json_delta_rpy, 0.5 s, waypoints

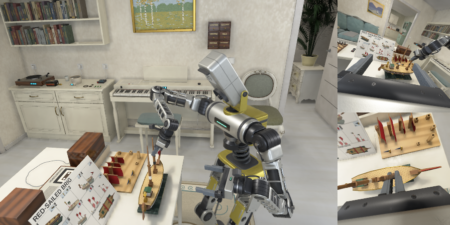R 411 -194 990, 40 -30 -87, -60 -80 0, 8. L 374 218 1103, 62 -78 -7, -77 -62 13, 110. Base. Camera 808 814 1725, -40 -81 -42, -89 46 -4

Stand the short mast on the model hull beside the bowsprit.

{"right": {"position": {"x": -0.5, "y": -0.1, "z": -14.3}, "rotation": {"roll": -0.4, "pitch": 0.0, "yaw": -0.3}, "grip": 0.00}, "left": {"position": {"x": 0.0, "y": 0.2, "z": 0.0}, "rotation": {"roll": -0.1, "pitch": 0.1, "yaw": 0.0}}, "base": {"forward": -0.2, "left": 0.0, "turn_left": 0.0}}
